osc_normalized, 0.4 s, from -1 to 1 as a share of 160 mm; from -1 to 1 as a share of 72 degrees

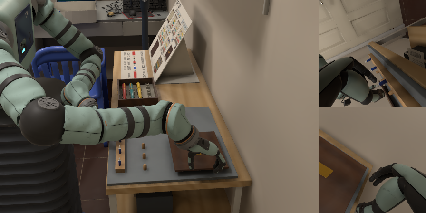R 579 -330 54, 0 17 -99, 99 -14 -2, 49, tips 13 8 105, 20 70 105, 5 71 106. L 351 -143 46, 89 -16 -42, 18 98 0, 10, tips 13 -23 104, 13 -55 105, 5 -37 62. Base. Camera 392 -1082 661, 8 87 -48, 100 -9 0

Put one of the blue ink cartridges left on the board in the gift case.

[0.000, 0.000, 0.000, 0.000, 0.000, 0.000, -0.23, 0.000, 0.000, 0.000, 0.000, 0.000, 0.000, 0.000, 0.000, 0.000, 0.012, -0.007, -0.044, 0.000, 0.000, 0.000, 0.74, 0.000, 0.000, 0.000, 0.000, 0.000, 0.000, 0.000, 0.000, 0.000, 0.000, 0.000, 0.000]
